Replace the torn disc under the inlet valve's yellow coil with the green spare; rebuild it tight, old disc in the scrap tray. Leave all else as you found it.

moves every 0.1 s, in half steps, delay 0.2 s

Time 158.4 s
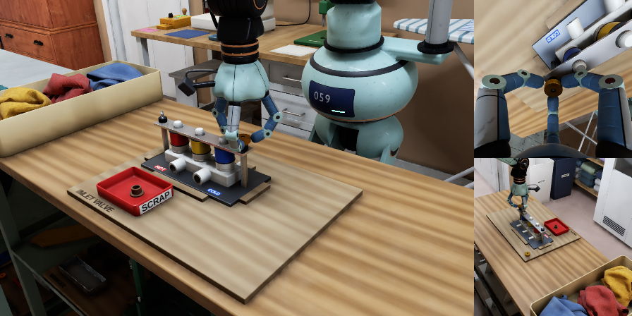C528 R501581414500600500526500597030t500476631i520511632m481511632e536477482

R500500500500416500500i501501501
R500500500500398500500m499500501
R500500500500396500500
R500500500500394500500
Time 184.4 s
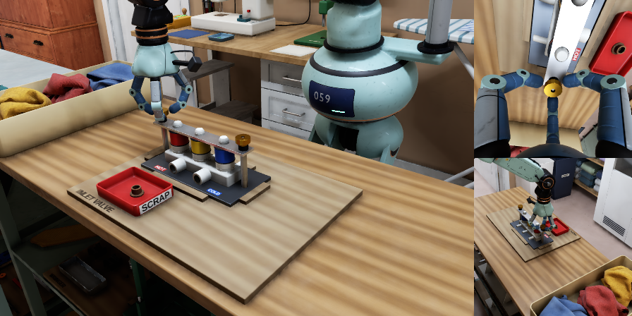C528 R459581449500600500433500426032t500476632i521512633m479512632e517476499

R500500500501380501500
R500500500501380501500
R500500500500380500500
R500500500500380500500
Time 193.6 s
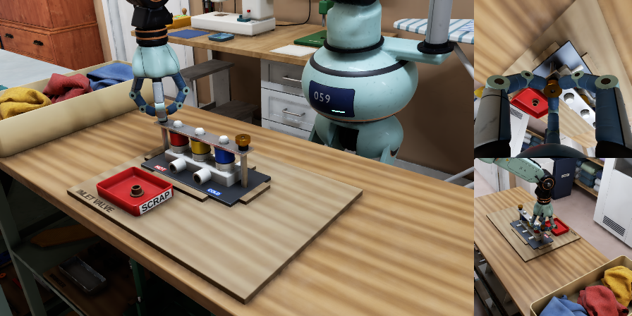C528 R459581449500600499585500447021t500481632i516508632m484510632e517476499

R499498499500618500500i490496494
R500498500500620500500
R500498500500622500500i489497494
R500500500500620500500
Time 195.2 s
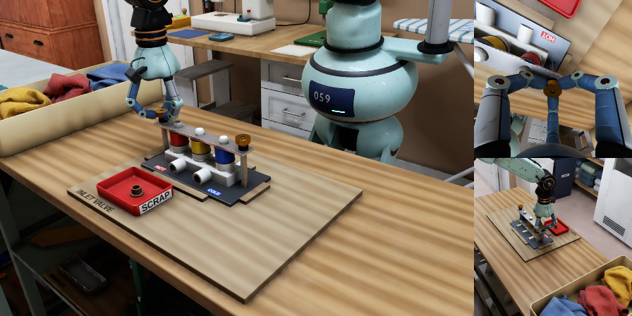C528 R459582449500600500446500584020t500481632i515508632m484509632e517477498

R500500500500620500500i489498494
R500500500500620500500
R500498500500594500500t500503498i494499497m505496497
R500500500501546501500t500499500i500499500m501500500
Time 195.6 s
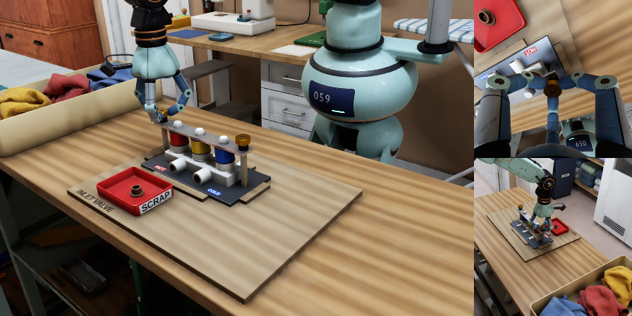C528 R459582449501600500533500595020t500481632i515508632m484509632e517477498

Rt500498500i502501500m498501500
R501500499500502500500t500496500i504502500m497502500
Rt500496500m497502500
R500500500
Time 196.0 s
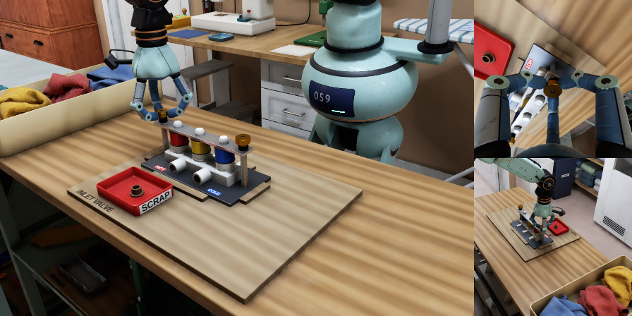C528 R459581449500600500561500580024t500479632i517509632m483511632e517477498

Ri502502500m498501500
R500500500500472500500
R500500500500424500500
R500500500500392500500i501501501m499500500
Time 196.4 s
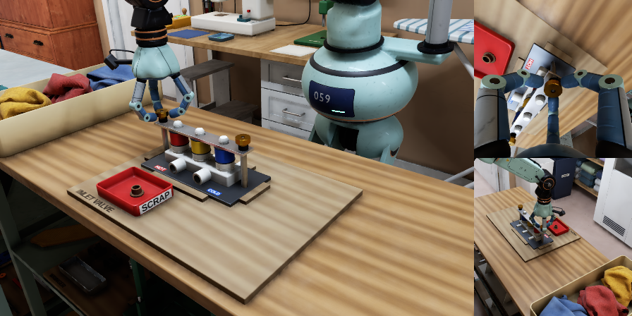C528 R459582449500600500561500579030t500476632i520510632m480512633e517477498

R500500500500382500500
R500500500500380500500t500500501
R500500500500382500500
R500500500500380500500
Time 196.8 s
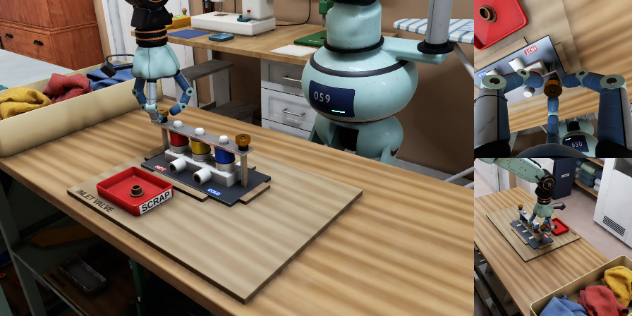C528 R459582449500600500484500599032t500476632i521512633m479512633e517477498

R500500500500378500500
R500500500500380500500
R500500500500380500500
R500500500500380500500
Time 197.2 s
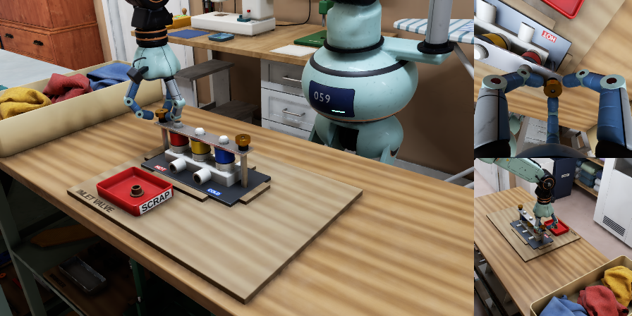C528 R459582449500600500413500549032t500476633i521512633m479512633e517477498

R500500500500380500500
R500500500501380499500
R500500500501380499500
R500500500500380500500
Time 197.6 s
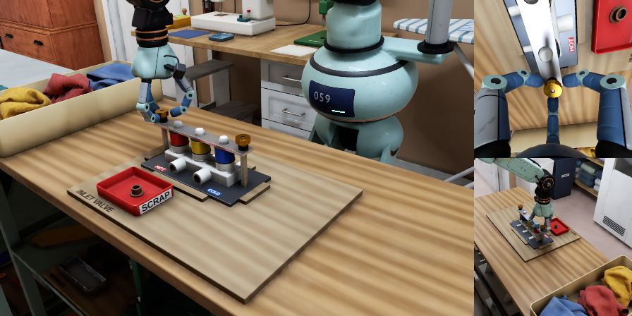C528 R459582449500600500407500463032t500476633i521512633m479512633e517477498

R500500500500380500500
R500500500500378500500
R500500500500380500500
R500500500500380500500
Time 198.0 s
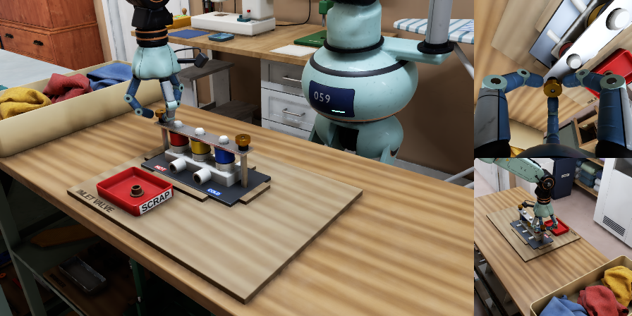C528 R459582449500600500472500404032t500476633i521512633m479512633e517477498

R500500500500380500500
R500500500500380500500
R500500500500382500500
R500500500500380500500
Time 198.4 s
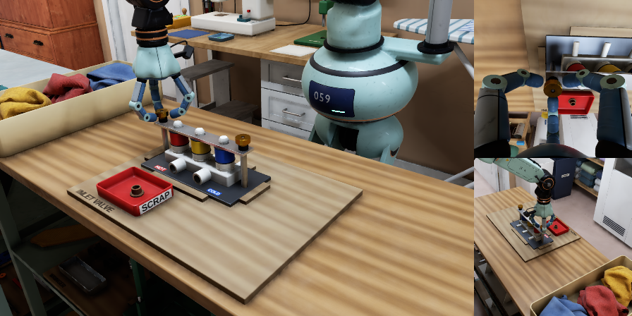C528 R459582449500600500557500418032t500476633i521512633m479512633e517477498

R500500500500380500500
R500500500500382500500
R500500500500380500500
R500500500500408500500t500505500i495498500m504498500
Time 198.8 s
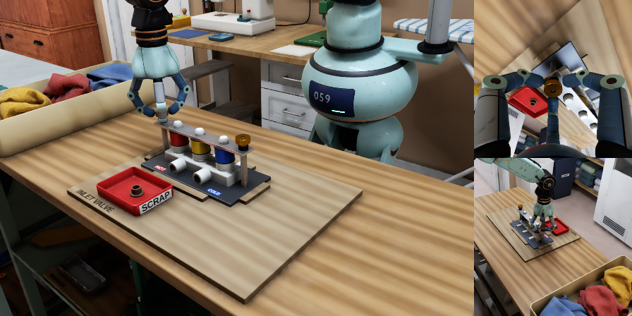C528 R459582449500600500598500482032t500476633i521512633m479512633e517477498

R500500500500454500500
Rt500505500i495497500m504498500
Rt500504500i495497500m504497500
Rt500499499i499499499m501500499
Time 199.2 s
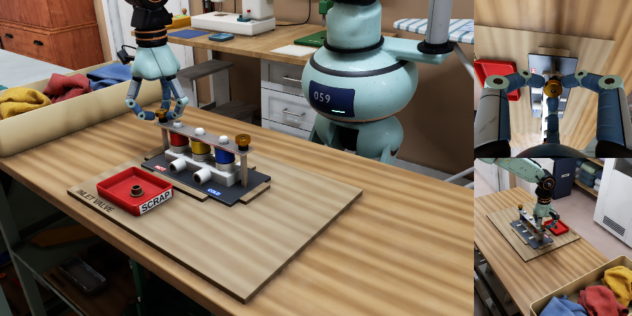C528 R459582449500600500589500545025t500480633i517510633m482511633e517477498

Rt500504496i492495494m508495495
Rt500510492i485491487m515491488
R500500500500524500500t500515490i480488483m520488484
R500498500499566501500i481489485m519489485
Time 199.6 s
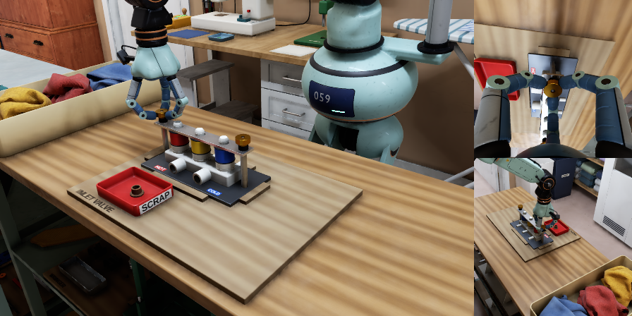C528 R459582449501600500589500545021t500481631i515509632m484509632e517477498

R500496500499594501500t500513492m518490486
R499496501500602500500
R499498501501604499500
R499498501500604500500
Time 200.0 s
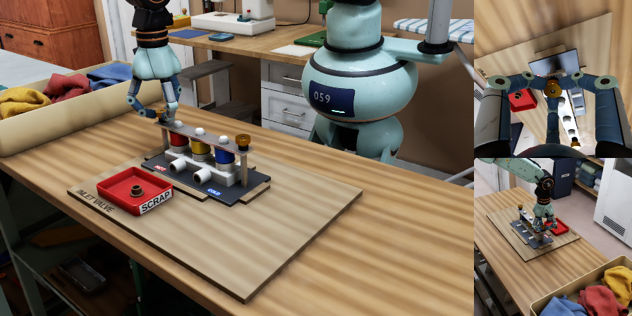C528 R459582449500600500599500486019t500482631i515508631m485509631e517477498

R500498500500604500500
R500498500500604500500
R500498500500604500500
R501498501500604500500
